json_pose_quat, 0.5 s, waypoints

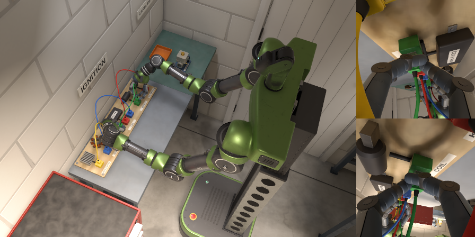R 686 -171 64, -4 59 -80, -92 -34 -20, 2, tips 0 -13 144, 12 -7 140, -12 17 147. L 686 46 65, -4 -60 -80, 93 -32 20, 2, tips 0 13 144, 12 7 140, -12 -17 147. Base. Camera 100 849 1631, 17 -52 -84, -92 -39 6
{"right": {"position": [0.686, -0.171, 0.064], "rotation": [0.250, -0.796, 0.518, 0.190], "gripper": 0.002, "thumb": [0.000, -0.013, 0.144], "index": [0.012, -0.007, 0.140], "middle": [-0.012, 0.017, 0.147]}, "left": {"position": [0.686, 0.046, 0.065], "rotation": [0.251, 0.791, 0.525, -0.191], "gripper": 0.002, "thumb": [0.000, 0.013, 0.144], "index": [0.012, 0.007, 0.140], "middle": [-0.012, -0.017, 0.147]}, "base": [0.000, 0.000, 0.000]}

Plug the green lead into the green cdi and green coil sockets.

{"right": {"position": [0.684, -0.168, 0.078], "rotation": [0.223, -0.796, 0.539, 0.162], "gripper": 0.023, "thumb": [0.000, -0.020, 0.145], "index": [0.012, 0.018, 0.146], "middle": [-0.012, 0.022, 0.146]}, "left": {"position": [0.684, 0.046, 0.079], "rotation": [0.224, 0.792, 0.545, -0.159], "gripper": 0.023, "thumb": [0.000, 0.020, 0.145], "index": [0.012, -0.017, 0.146], "middle": [-0.012, -0.022, 0.146]}}
